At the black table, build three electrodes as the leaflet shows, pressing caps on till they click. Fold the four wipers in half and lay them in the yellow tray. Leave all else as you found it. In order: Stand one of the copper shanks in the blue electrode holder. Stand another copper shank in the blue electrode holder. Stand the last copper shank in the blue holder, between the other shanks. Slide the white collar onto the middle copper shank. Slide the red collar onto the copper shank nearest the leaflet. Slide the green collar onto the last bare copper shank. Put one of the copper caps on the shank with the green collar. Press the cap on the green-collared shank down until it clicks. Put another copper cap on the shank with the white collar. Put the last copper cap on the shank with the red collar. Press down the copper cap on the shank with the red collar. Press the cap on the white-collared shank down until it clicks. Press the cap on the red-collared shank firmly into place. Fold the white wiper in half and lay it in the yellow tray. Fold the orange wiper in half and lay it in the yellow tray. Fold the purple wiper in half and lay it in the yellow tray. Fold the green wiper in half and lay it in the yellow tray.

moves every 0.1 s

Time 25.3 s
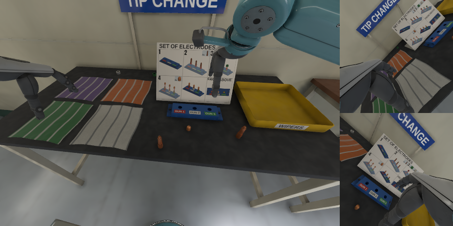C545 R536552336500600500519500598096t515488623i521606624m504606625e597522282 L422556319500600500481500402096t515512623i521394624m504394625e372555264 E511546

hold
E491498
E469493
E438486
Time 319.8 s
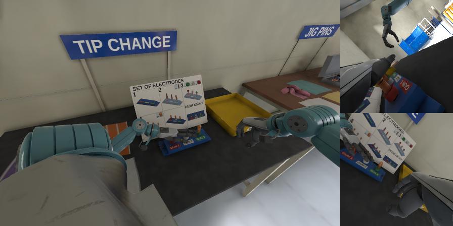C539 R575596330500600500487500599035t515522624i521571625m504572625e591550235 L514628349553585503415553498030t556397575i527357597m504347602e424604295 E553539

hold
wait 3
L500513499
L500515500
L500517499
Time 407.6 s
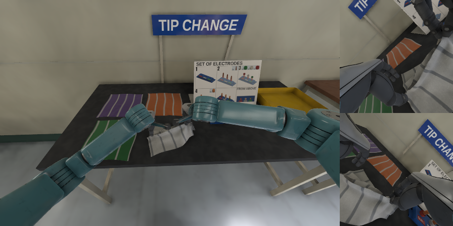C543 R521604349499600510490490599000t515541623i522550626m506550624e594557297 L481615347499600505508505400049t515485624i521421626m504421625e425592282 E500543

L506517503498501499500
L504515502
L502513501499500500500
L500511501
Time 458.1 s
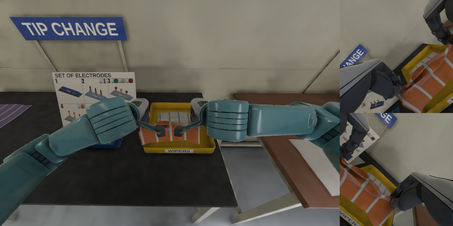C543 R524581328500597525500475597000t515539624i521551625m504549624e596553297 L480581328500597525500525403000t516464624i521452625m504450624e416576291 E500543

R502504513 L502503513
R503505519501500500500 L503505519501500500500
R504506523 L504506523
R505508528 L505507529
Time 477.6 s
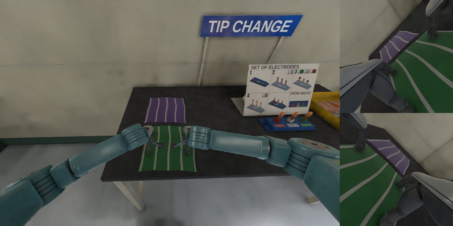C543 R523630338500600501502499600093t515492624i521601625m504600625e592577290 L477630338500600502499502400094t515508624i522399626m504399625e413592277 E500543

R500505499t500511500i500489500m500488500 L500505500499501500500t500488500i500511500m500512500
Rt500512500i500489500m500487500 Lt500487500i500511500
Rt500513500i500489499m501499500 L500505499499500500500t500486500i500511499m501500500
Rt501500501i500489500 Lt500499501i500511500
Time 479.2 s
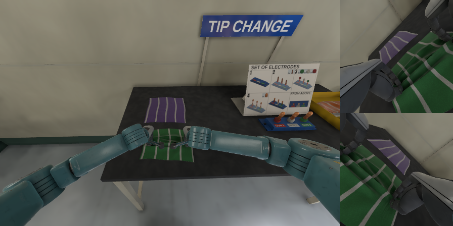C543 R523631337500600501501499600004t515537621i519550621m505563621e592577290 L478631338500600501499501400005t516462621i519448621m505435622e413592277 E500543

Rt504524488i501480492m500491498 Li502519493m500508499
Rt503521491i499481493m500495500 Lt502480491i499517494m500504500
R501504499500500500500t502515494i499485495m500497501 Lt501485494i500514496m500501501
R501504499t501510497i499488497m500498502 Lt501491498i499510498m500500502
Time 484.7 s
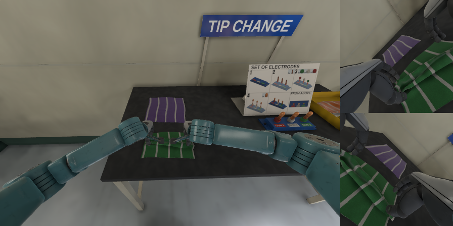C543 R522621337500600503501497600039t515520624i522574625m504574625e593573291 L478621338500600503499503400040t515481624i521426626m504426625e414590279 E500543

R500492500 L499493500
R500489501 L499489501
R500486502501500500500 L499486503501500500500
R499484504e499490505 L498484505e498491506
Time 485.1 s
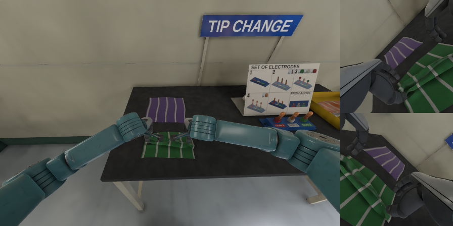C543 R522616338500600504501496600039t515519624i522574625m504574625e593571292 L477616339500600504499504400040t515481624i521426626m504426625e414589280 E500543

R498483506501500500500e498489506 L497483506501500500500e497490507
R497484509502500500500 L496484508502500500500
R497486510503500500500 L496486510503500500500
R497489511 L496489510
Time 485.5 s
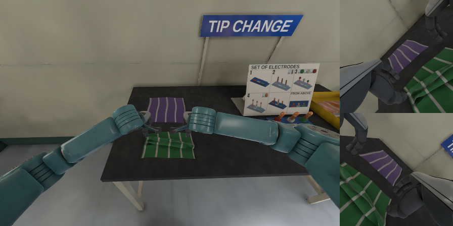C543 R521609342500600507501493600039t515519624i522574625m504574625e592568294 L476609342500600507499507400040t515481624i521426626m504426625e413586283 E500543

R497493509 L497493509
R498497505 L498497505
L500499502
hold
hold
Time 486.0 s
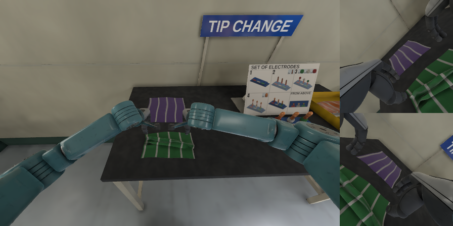C543 R521608344500600507501493600039t515519624i522574625m504574625e591567295 L475608344500600507499507400040t515481624i521426626m504426625e413585284 E500543

B501500500
B510500500
B524501500
B539501499
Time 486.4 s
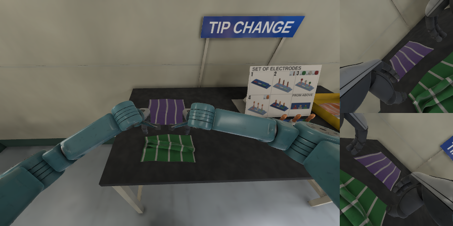C543 R521608344500600507501493600039t515519624i522574625m504574625e591567293 L475608344500600507499507400040t515481624i521426626m504426625e413585283 E500543

B548501499
B548502499
B540502499
B526501499
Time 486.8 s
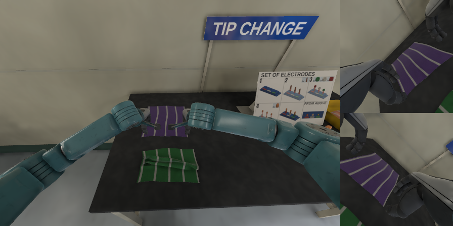C543 R521608343500600507501493600039t515519624i522574625m504574625e591567293 L475608344500600507499507400040t515481624i521426626m504426625e413584282 E500543

hold
hold
hold
hold
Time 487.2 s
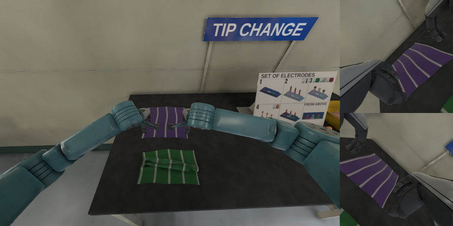C543 R521608344500600507501493600039t515519624i522574625m504574625e591567295 L475608344500600507499507400040t515481624i521426626m504426625e413585285 E500543

hold
hold
hold
hold
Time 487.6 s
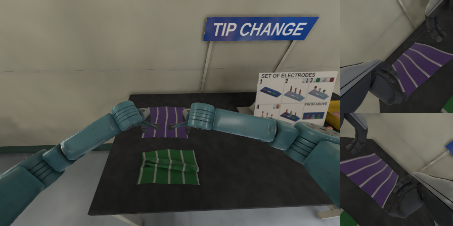C543 R521608344500600507501493600039t515519624i522574625m504574625e591567295 L475608344500600507499507400040t515481624i521426626m504426625e413585284 E500543

R500501502 L500501502
R500503507 L500503507
R499506514499500500500 L499505514499500500500
R499509523 L499509523
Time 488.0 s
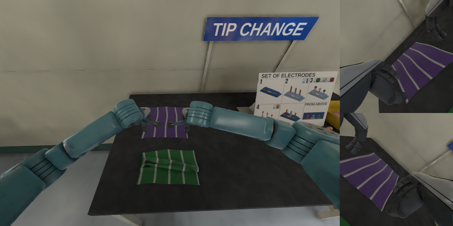C543 R520610348500600506501494600039t515519624i522574625m504574625e590567295 L475610348500600506499506400040t515481624i521426626m504426625e414584285 E500543

R498512531499500500500 L498513531499500500500
R498515536499500500500 L498516536499500500500
R498517539499500500500 L498517539499500500500
R498518540499500500500e478499507 L498518539499500500500
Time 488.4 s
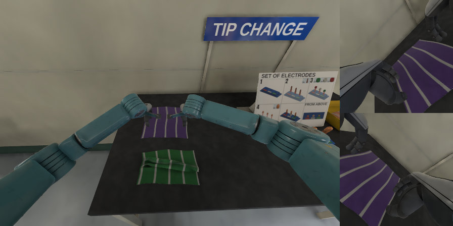C543 R520617363500600503501497600039t515519624i522574625m504574625e583568297 L474617364500600503499503400040t515481624i521426626m504426625e419583288 E500543

R498518538499500501500e475498508 L497518537499500500500
R498517534499499501500 L497517533499500500500
R498516528 L498515528
R499512520500500500500 L499513520500500499500
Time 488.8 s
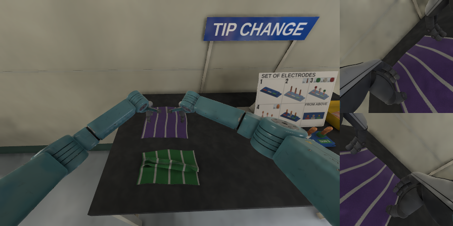C543 R519623375500600501500499600039t515519624i522574625m504574625e573567300 L473623376499600501499501400040t515481624i521426626m504426625e428580293 E500543

R499510513 L500510513
R499510507 L500511506
R500512502 L500512502
R500511500 L500511500
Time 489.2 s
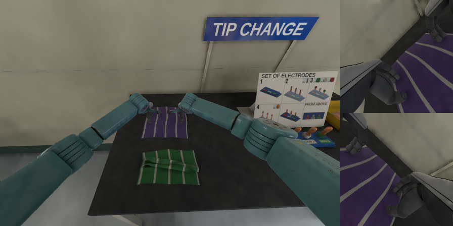C543 R519628379500600501501499600039t515519624i522574625m504574625e568569300 L473629379500600501499501400040t515481624i521426626m504426625e431580294 E500543

R500509500 L500509500
R500507500 L500507500
R500506500 L500505500
hold
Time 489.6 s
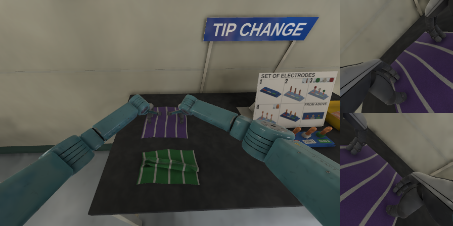C543 R518630379500600502501498600039t515519624i522574625m504574625e567570300 L473630380500600502498502400040t514481624i521426626m504426625e432580294 E500543

hold
Rt501502500i500498500m500497500 L499506500t501497500i500503500m500502501
Rt501508500i500493500m500491500 Lt501491500i500509500m500508500
Rt501512500i500489500m500489500 Li500509500m500509500
Rm500495500 Lt502483497i500510498m501504499
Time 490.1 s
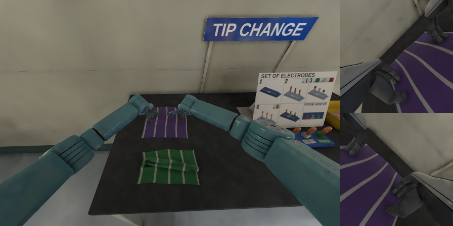C543 R518630379500600501501499600031t514521625i522568625m504567626e567570300 L473630380501600501498501400031t514479625i521433626m504432625e432580294 E500543

Rt501499500i500496501m500495500 Lt504466489i500519494m501508497
R501506502t502510498i499497499m500497499 L499506502501499501500t506455480i499525489m501512494
Rt503526492i499487495m500491496 Lt500506501i500496502m500500501
Rt502510498i500495499m500498499 Lt500510504i500494503
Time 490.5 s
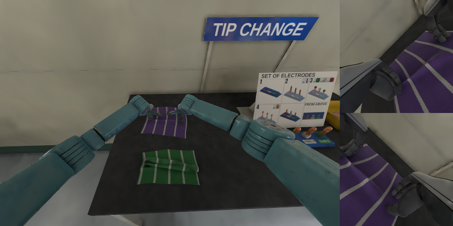C543 R518630379500600501501499600021t514524624i521560624m504561624e567570300 L473631379500600502499502400000t515458620i520444622m505442621e432581294 E500543

Rt503522494i500489497m500495499 L498503501500500500500t502494499i501505499m500499502
Rt500494502i500507503m500504502 Lt503474489i500516493m500508497
Rt501507499i500499500m500499500 L499504500t503472487i499518492m500510496
Rt502518493i499491496m500494498 Lt502481491i499513495m500507498
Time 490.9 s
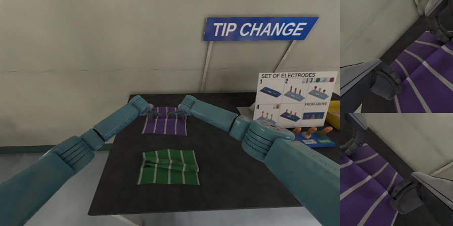C543 R518631379500600501501499600006t516536622i521555623m504559624e567570300 L473631380500600502499502400000t516459621i520445623m505444622e432581293 E500543

Rt502522491i499486494m500492497 Lt502487495i500509497m500500501
Rt501514495i499490497m500494499 Lt502493498i503506499m500498502
Rt501508498i500494498m500499501 Lt501496500i502504500m500497502
Rt500504499i500496499m500501501 L499503500t500499500i501503500
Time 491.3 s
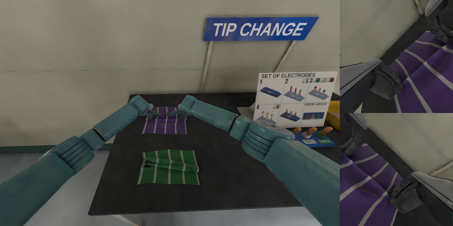C543 R518631379500600502501498600000t516540622i521554624m504553623e567570300 L473630380500600503499503400000t516459622i521445624m505443623e432581293 E500543

Rt500502500i500497499m500501501 Lt500500501i500502500
Rt500500501i500498500m500501501 Lt499501500i500501500m500499501
Rt499498501i500499500m500502501 Lt499502501i500500501
Rt499497501i500500501m500502501 Lt499503501i500499501
Lt499503501m500499501
Rt499497501i500501501
hold
Rt500497501m500501501 Lt499503501
hold
Ri501502501
hold
Rt500502500i500499500m500499500 Lt500499500i500501500m500501500
R500504500t500506498i500496498m500498499 L500504499t500494498i500504498m500502499
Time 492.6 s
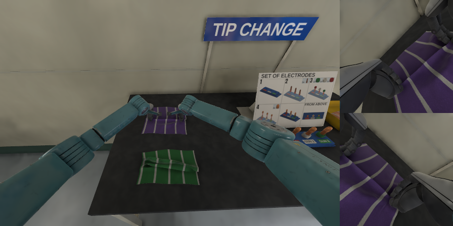C543 R518630379500600502501498600001t516538623i521553625m504555624e567570300 L473630380500600503499503400001t516460623i521446625m505442625e432581293 E500543

R500503500t500509498i499495498m500497499 L500503499t500491497i500506498m500503499
R500501500t500509497i500494498 L500501500
R500498500 L500498500
R500496500t501509497m500498499 L501496500i499507498
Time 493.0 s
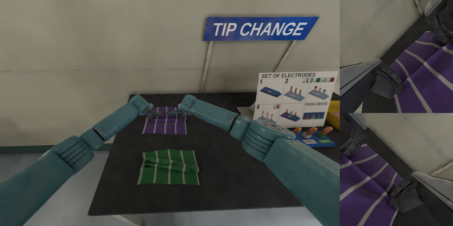C543 R518630379500600501501499600000t516540623i522554625m504553624e567570300 L473630379500600502499502400000t516460623i521446625m505445624e432580293 E500543

R500493500 L500492500
R499491500 L501490500m500501500
R499490500i499493497m500499500 L500490500t501491497
R500490500501500500500 L501491500
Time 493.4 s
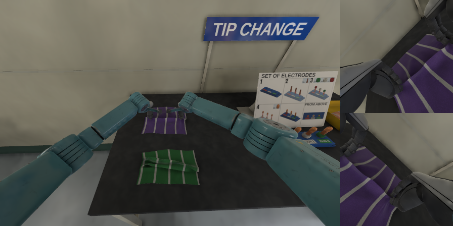C543 R518626379500600502501498600000t516540623i522554625m504552623e568569300 L473626379500600502499502400000t515460623i520446625m505445624e431580294 E500543

R500490500 L501490500i500508497m500501500e496495502
R500490500m500499500 L501491499501500500500e495495502
L499494500t501490497
R500498500 Lm500501499
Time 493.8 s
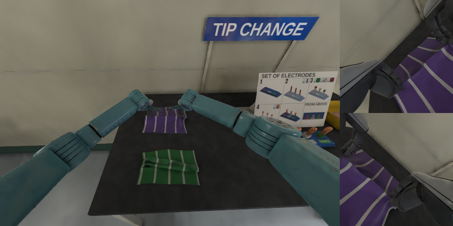C543 R518623379500600503501497600000t516540623i522554625m504551624e569567301 L474623379500600503499503400000t516459623i521446625m505445624e430578294 E500543

Lm500502499
hold
Ri499492497
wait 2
Rt500502499i499498499m500504501 L500501500499500500500t500496498i500503498m500497500
R500501500499500500500t500488501i500512501m500516502 Lt500511501i500489501m500486502
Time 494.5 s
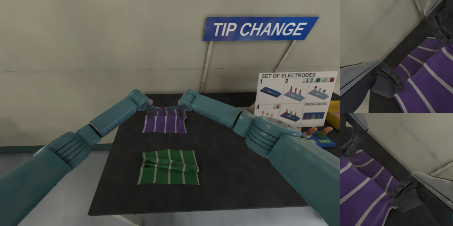C543 R518623379500600502501498600000t515540623i521554625m504552624e569567301 L473623379500600503499503400000t516459623i521445625m504445624e430578295 E500543

Rt500477502i500523501m500521502 L500501500499500500500t500524501i500478500m500480501
R500501500t500475502i500524501m500523501 Lt500526502i500477501m500482501
Rm500515500 Lm500486500
R500501501 L501501501
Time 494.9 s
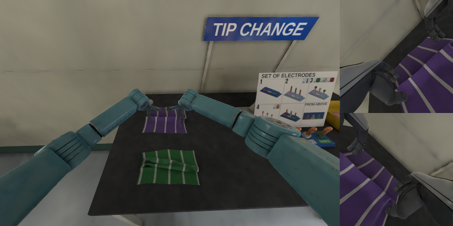C543 R518623379500600501501499600047t515516625i521578626m504578626e569567301 L473623379500600502499502400046t515484625i521422626m504423625e430578295 E500543

L500501502
R500500502 L500500502
R501500503 L500500502
R501500503 L500500503
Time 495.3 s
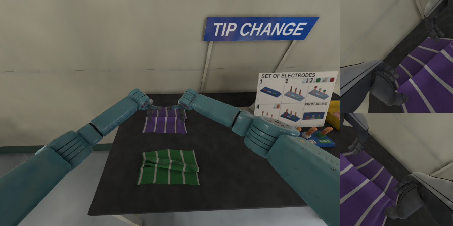C543 R518623380500600501501499600050t515514625i521579626m504579625e568567301 L473623380500600502499502400050t515486625i521421626m504420625e431577295 E500543

R501500504 L499501504
R501501504 L499501504
hold
R500501501 L499501502
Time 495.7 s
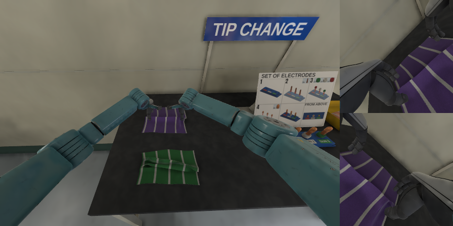C543 R519623381500600501501499600050t515514625i521579626m504579625e567567301 L473624382500600502499502400050t515486625i521421626m504420625e432576296 E500543

R500501501 L499501501
hold
hold
R500504502 L500504502
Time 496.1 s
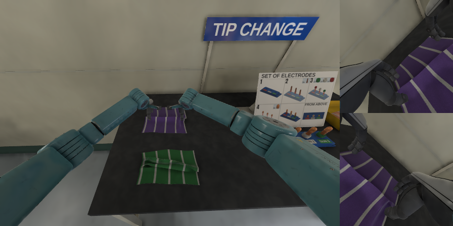C543 R519624382500600501501499600050t515514625i521579626m504579625e567567301 L473624382500600502499502400050t515486625i521421626m504420625e432576296 E500543

R500508504499500500500 L500508503499500500500
R499511504 L500510503
R500511502 L500511503
R500510501 L500511502
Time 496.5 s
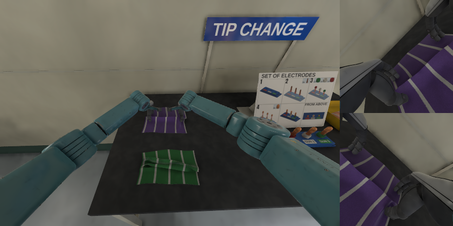C543 R519628383500600500501500600050t515514625i521579626m504579625e563568301 L473628383500600501499501400050t515486625i521421626m504420625e434577296 E500543

R500509501 L500510501
R500508500 L500508500
R500506500 L500506499
L500506499
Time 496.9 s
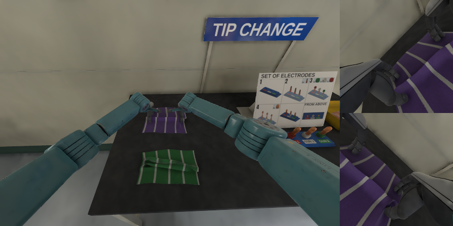C543 R519630383500600501501499600050t515514624i521579626m504579625e562569301 L473630384500600501499501400049t515485625i521421626m504420625e435577296 E500543

R500505500 Lt500500499
Rt500501500i500500499
Rm500501500
hold
Rt500504500i500498500m500497500 Lt500497500i500503499m500503500
Rt500509500i500492500m500491500 Lt500491500i500509499m500508500
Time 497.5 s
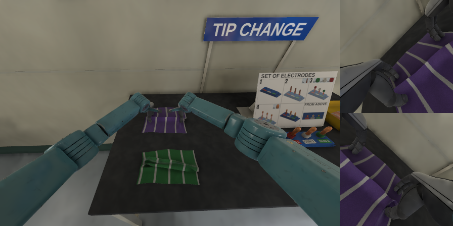C543 R518630383500600500501500600050t515514624i521579625m504579625e561569301 L473630384500600502499502400050t515486624i521422626m504421625e435577296 E500543

R500506500t500512500i500489500m500488500 Lt500488501i500512500m500512500
Rt501501500i500489500m500488500 Lt500496501i500510500m500512500
R501506501t502518497i500493499m500496499 Lt501490499i500503499m500502499
Rt504535490i500484495m500493497 Lt503472493i499513496m500506498
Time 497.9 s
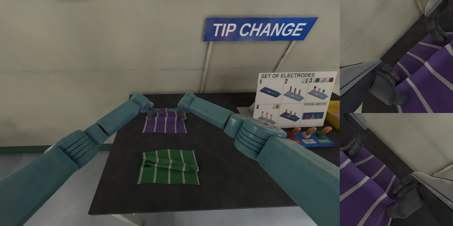C543 R518630383500600500501500600037t514516625i521566625m504568625e561569301 L473630383500600501499501400036t514484625i521433625m504432625e436577296 E500543

Rt506547483i499478491m500489495 Lt504457485i499521492m500510496
Rt505540483i499480492m500488495 Lt505456483i499522492m500512496
Rt503521490i499486495m501489497 Lt503472487i500516493m500512496
Rt503517493i500487496m501495500 Lt502480491i500513495m500507498
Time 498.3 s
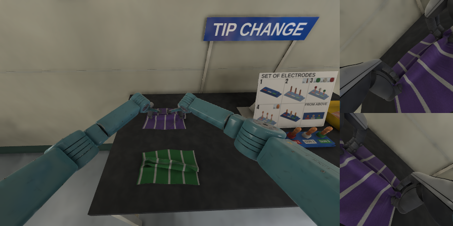C543 R518631383500600501501499600000t516544619i520557622m504557621e561569301 L473631383500600501499501400001t517458619i521444622m504440622e435577296 E500543

Rt502512496i500489497m500498501 Lt501486495i499511497m500504500
Rt501507498i501492498m500499501 Lt500491497i498508498m500502501
Rt500502500i500495499m500500501 Lt500497500i499505500m500500502
Rt500499502i501497501m500501502 Lt500499501i500504500
Rt500497502i500499501 Lt500501501i501502500m500500501
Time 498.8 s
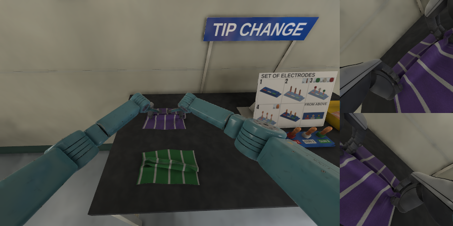C543 R518631383500600501501499600000t516542621i521556624m505557623e561569301 L473631384500600501499501400001t516459622i520445624m504442624e435577296 E500543

Rt500496502 Lt499502501i500501500m500500501
Rm500500501 Lt499503502i500500501
Rt500496502i500501501m500501501 Lt499504502i500499501m500499501
Rt500495502 Lt499504501
Ri500502501 Lt499503501m500499501
Lt499503501
Lt499503501
Rt500497501i500500501m500500501 Lt499502501i500500501m500500501
R500503499t500501500i500498500m500499500 L500504500t500497499i500502499m500501500
R500502499t501506498i500495498m500497499 L500503499t500493498i500505498m500503499
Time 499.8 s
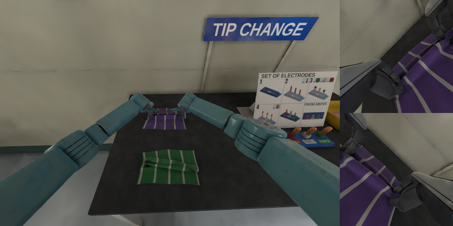C543 R518630383500600501501499600001t516540623i520555625m504557625e562569301 L473630384500600501499501400002t516462623i521446624m504443624e436577296 E500543

R500501499500500500500t501508498i500494498m500496499 L500501499t500491497i500506498m500503499
R500498499t501508497 L500498499500500500500
R499495500 L501495500
R499492500i500493497m500498499 L501493500m500502499
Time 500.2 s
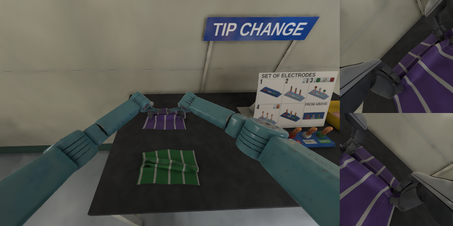C543 R518629383500600501501499600000t516541623i521555625m504554624e562569300 L473629383500600501499501400000t516461623i521447624m504445624e435577296 E500543

R499490500e502493504 L501491500t500491497
R499489500 L501489500
R499489500i499493498 L501488500
R500488500501500500500 L500487500501500500500i499506497
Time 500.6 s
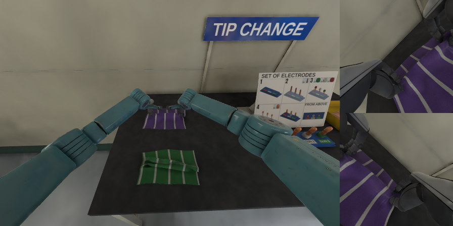C543 R518624383500600501501499600000t516541623i521555625m504554624e564566301 L474624383500600501499501400000t516460623i521447625m504445624e434576296 E500543

R500486500 L500486500
R500485500501500500500 L500486500501500500500i500506498
R500485500501500500500 L500485500501500500500
R500486500501500500500 L500486500501500500500i500507498
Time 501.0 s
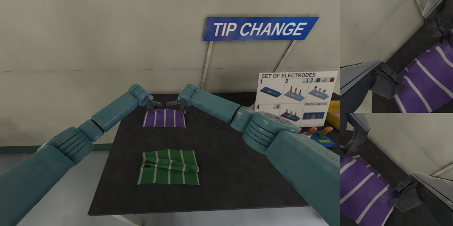C543 R518618383500600503501497600000t516540623i521555625m504554624e566564302 L474618383500600504499504400000t516460623i521446625m504445624e432575297 E500543

R500487500501500500500 L500487500501500500500
R500489500501500500500 L500489500501500500500
R500494500 Lm500502499
R500498500 L500498500
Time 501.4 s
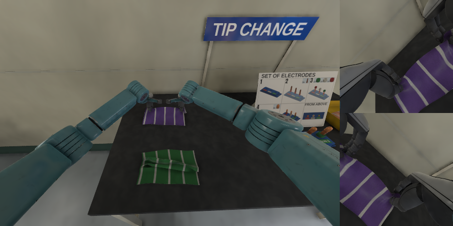C543 R518614383500600505501495600000t516541623i521555625m504554624e568563302 L474614383500600505499505400000t516460623i521447625m504445624e431574297 E500543

hold
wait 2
R500496499501500500500 L500496499501500500500
R500492499 L500492499
R500488498501500500500 L500488498501500500500
